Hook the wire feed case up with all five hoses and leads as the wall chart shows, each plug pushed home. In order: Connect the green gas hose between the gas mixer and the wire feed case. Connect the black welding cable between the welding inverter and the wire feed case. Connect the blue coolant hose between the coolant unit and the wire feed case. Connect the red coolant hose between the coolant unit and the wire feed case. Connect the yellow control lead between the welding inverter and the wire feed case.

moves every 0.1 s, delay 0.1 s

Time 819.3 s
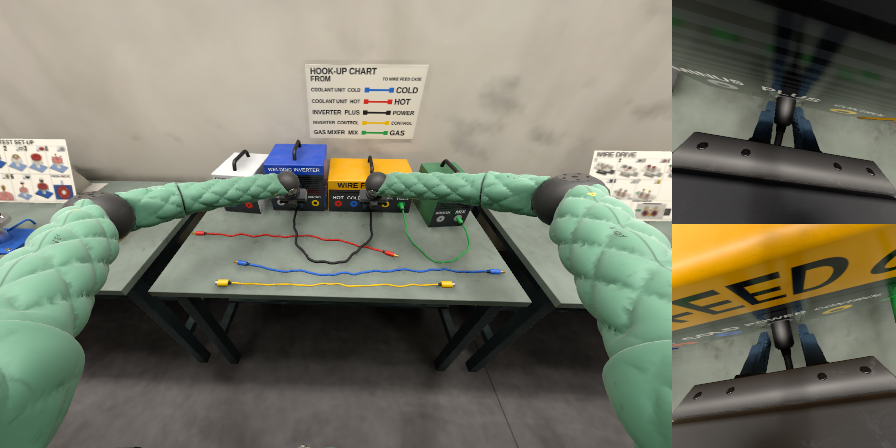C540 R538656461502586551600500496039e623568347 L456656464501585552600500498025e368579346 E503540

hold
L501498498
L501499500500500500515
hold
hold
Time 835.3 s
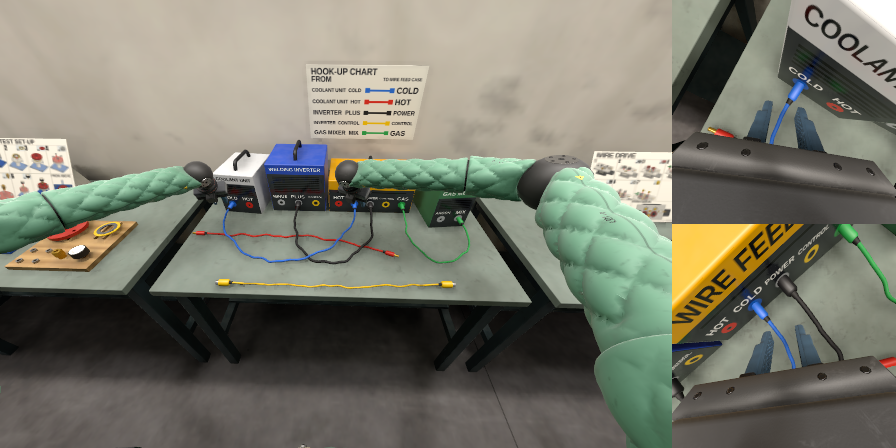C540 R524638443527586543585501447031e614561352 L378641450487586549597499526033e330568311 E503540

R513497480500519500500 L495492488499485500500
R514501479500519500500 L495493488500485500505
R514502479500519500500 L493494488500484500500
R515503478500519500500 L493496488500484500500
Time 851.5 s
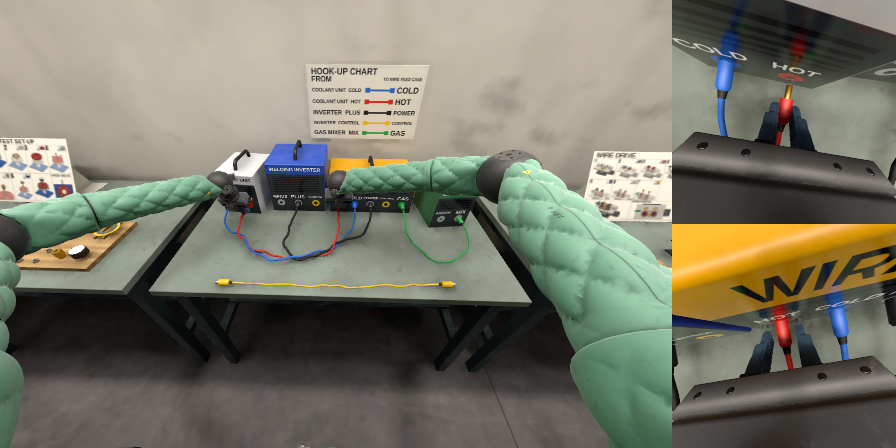C540 R503655462501586551600500497031e595561359 L400655453506590543599499487017e338572321 E503540

L502498510500500501500
L503498508
hold
L502498503
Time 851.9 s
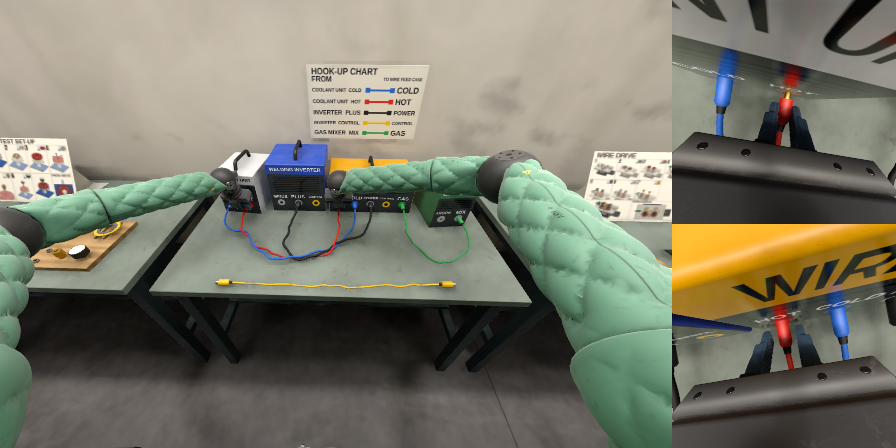C540 R503655462501586551600500497031e595561359 L401655458505591542599500487017e342573324 E503540

L502498503
L502498504
L503499504
L503499504
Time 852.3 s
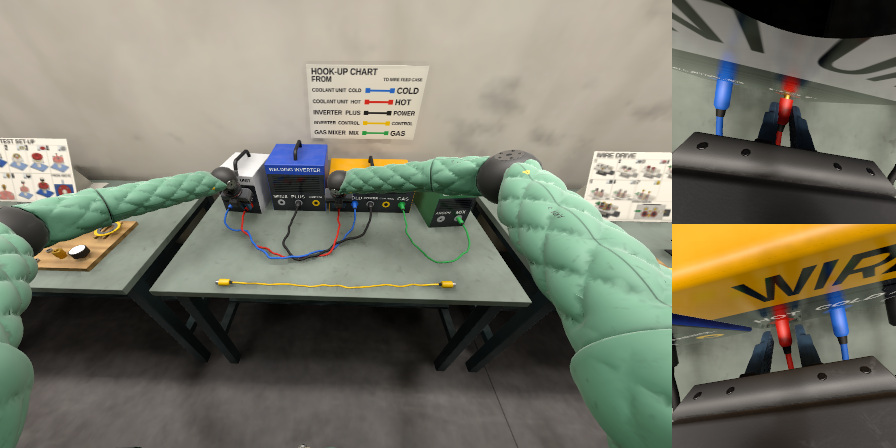C540 R503655462501586551600500497031e595561359 L401655458505591541599500487017e342573325 E503540

L503499505
hold
L503499504
L503499504
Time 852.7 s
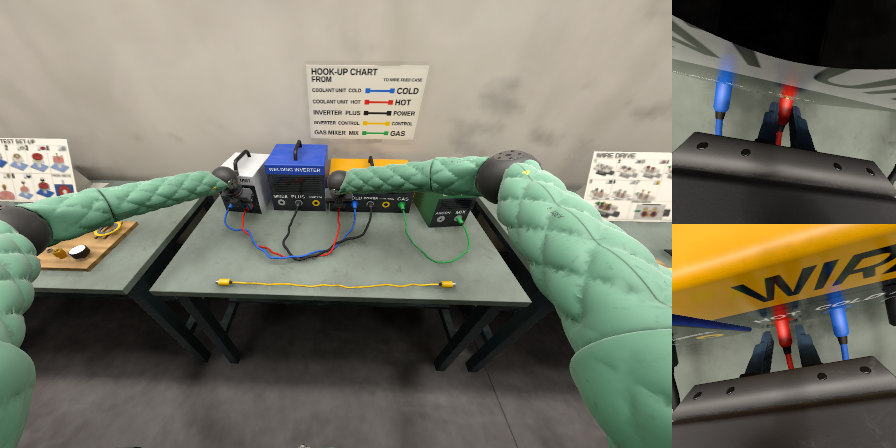C540 R503655462501586551600500497031e595561359 L401655459505591541599500487017e343573326 E503540

hold
L503499504
hold
hold
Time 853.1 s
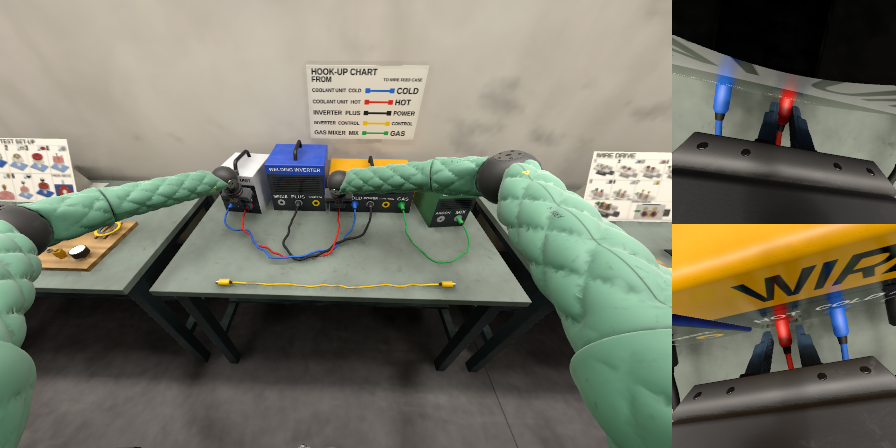C540 R503655462501586551600500497031e595561359 L401655460505591541599500487017e343573327 E503540

L502498499501500500500
L502499499501501500500
L502499498
L502499497501501499500
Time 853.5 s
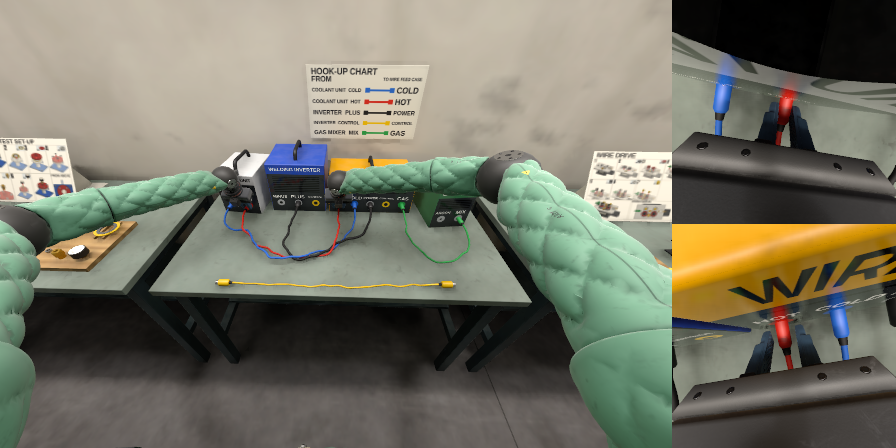C540 R503656462501586550600500497031e594561359 L401655459505591541599500487017e343573325 E503540

hold
hold
R501498499
L503498498500501500516
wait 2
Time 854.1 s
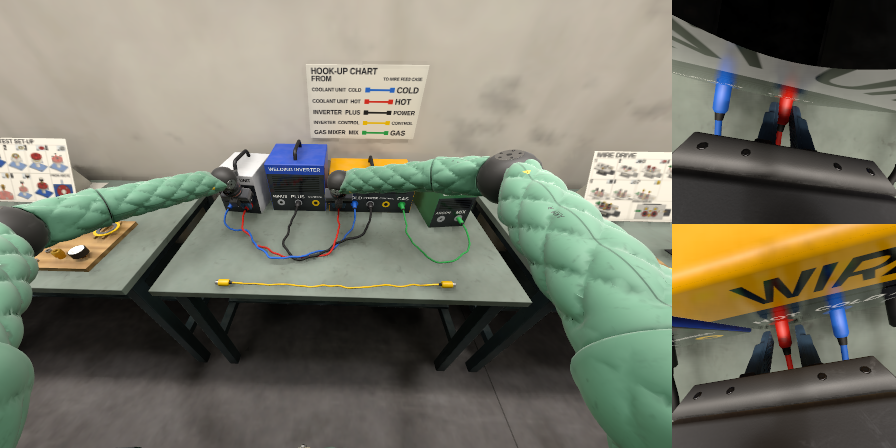C540 R503655462501586551600500497031e595560358 L401655459505590542599500487017e342573325 E503540

hold
R501497498 L500497498
R501489493 L499489494
R501479487 L499480488500499500500
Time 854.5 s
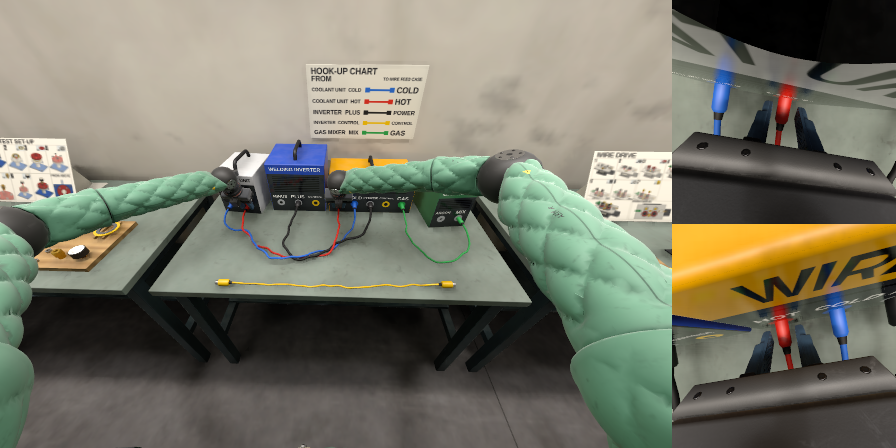C540 R503655461501586550600500497031e595560358 L401655459506591542599500487033e342573325 E503540

R501471479500504500500 L498473481500495501500
R501468472500509500508 L498472477501490501500
R505468465500513500500 L496473475501486500500
R512469461500517500500 L496475472500483500507
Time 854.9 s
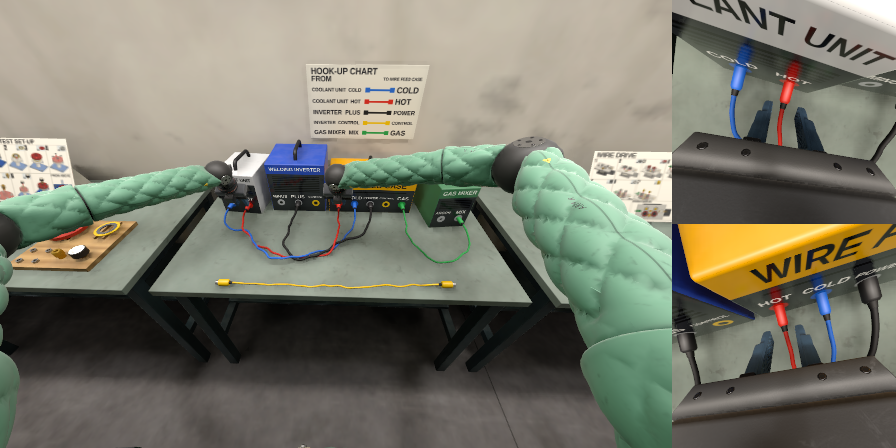C540 R503643452505586551599500489031e600553357 L400644451501590543600501497033e337569320 E503540

R523481459500518500500 L497480470500482501500
R534491459499518500500 L499484468501482501500
R542500461499518500500 L501490466501482501500
R544502463499517500500 L502495464500482501500
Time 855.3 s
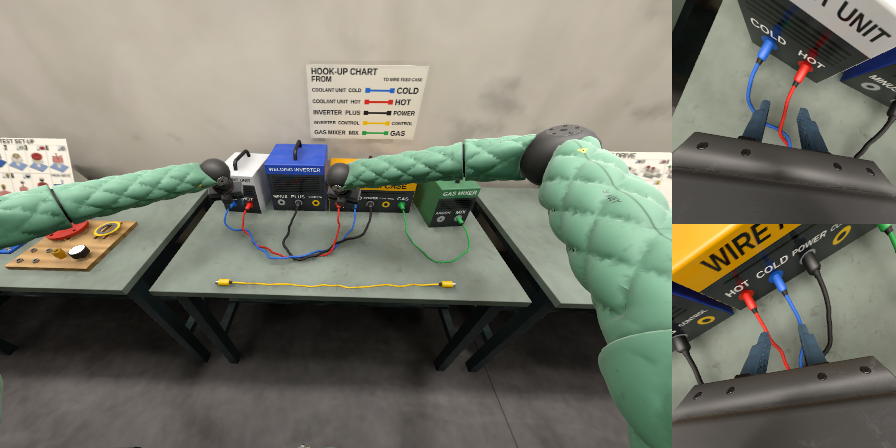C540 R514636435518586548593501464039e609547354 L398637438489589543597501523040e332566313 E503540

R543504463499517499500 L503501463500483501500
R544504462500517499500 L504503462500482501500e498502497
R543504462500517500500 L504504461501482501500e499503498
R543504463499517500500 L504503462501483501500e500504499
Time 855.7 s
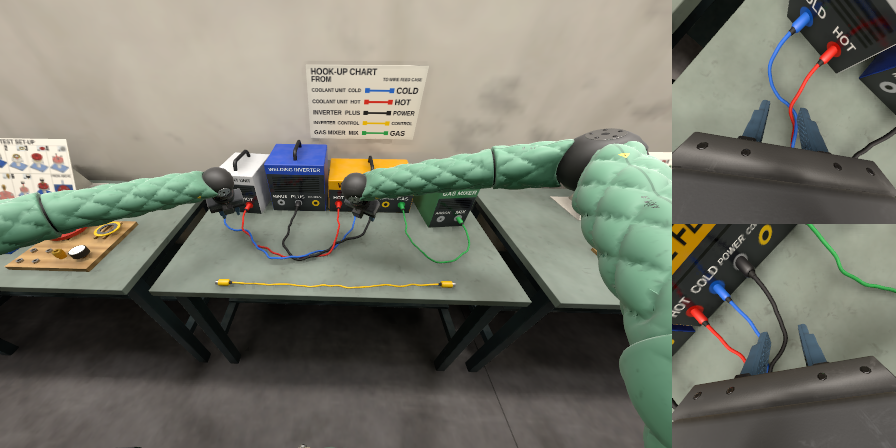C540 R532638420529586542582501442039e623546348 L399638423477589539588502548040e328566309 E503540

R544505462499517500500 L505504460500482501500e500506499
R543504462499516500500 L505503462500482501500e501506501
R543504462499517499500e526504483 L505504462500482500500e501505501
R542504463500517499500e524504483 L504504462500483501500
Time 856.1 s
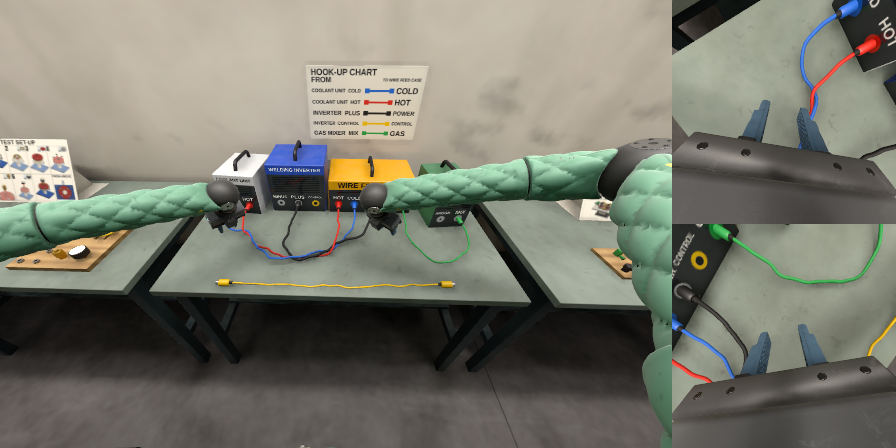C540 R550640404538586533565501424039e637547340 L401640406466588533572502570040e326567306 E503540

R542503463500517500500e526504480 L504503461500482501500
R544504461499517500500 L505504460500482501500
R543503461499517500500 L505503460501482501500
R542503462500517500500 L505504460501482501500
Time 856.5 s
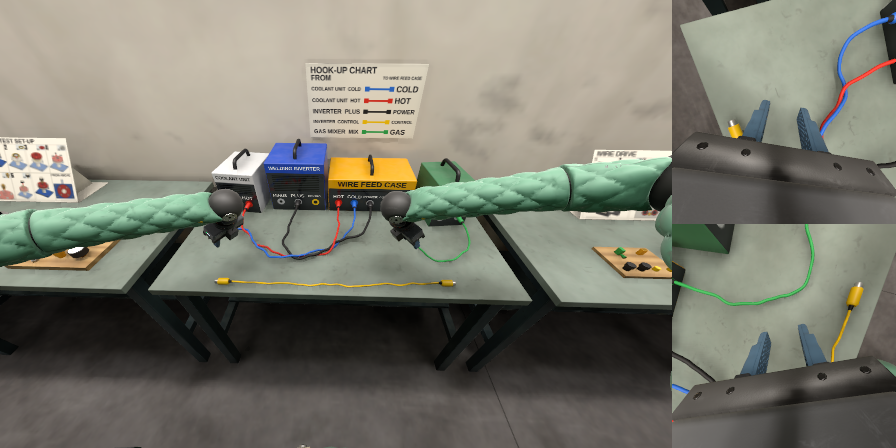C540 R568640388545586523545501411039e650547330 L402641390458588524551501586040e325568304 E503540

R542506462500517500500 L505507461500482501500e503505503
R540508463499517500500 L505509464500482501500
R535513467499516500500 L504513467500483501500
R529519471499515499500 L503518470500483500500
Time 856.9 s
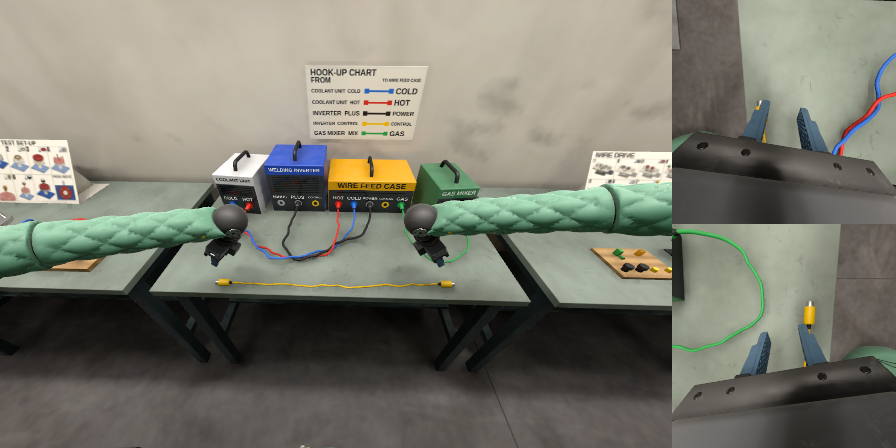C540 R584645373549587511521501402039e663551317 L404646374452587513527500596040e324571303 E503540

R521519478500511499500 L503517477500486500500
R512515486500507500500 L502513484500490501500
R506508492500504500500 L501507491500494501500
R502502497 L500502496
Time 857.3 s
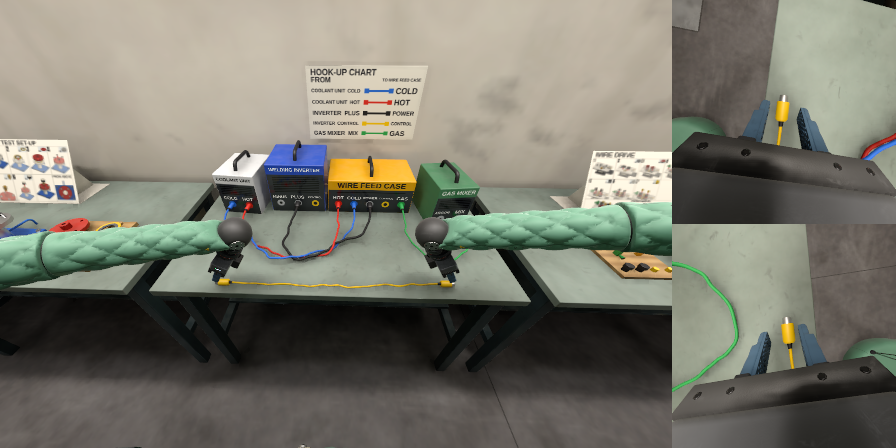C540 R592653365550586503506500400039e668556310 L404653365450586504508500600040e325576303 E503540

hold
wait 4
L500499500
hold
hold
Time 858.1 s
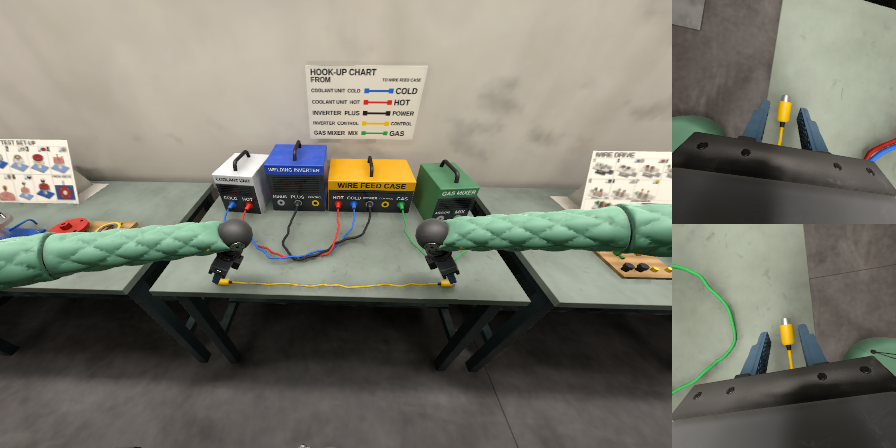C540 R592653365550586503506500400039e668556310 L404653365450586503507500600040e325576303 E503540

hold
R501509499500504501503 L501509501501497499503
R501519499499506501500 L501518503501494499500
R501522499499505500500 L501521503500495500500
